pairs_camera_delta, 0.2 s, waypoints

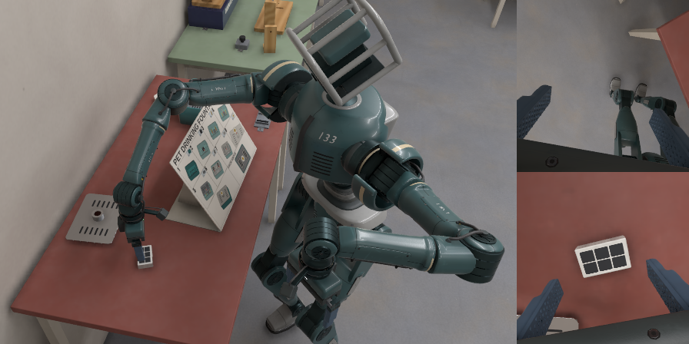R -347 209 1486, 0 72 69, 19 68 -71, 94. L 107 269 1060, -3 72 70, -57 -58 58, 110. Base. Camera 1268, 3 -72 -70

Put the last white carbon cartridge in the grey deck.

R: position x=-2 y=+27 z=+27 rotation rx=+0.0 ry=-0.1 rz=+0.0 grip=-13
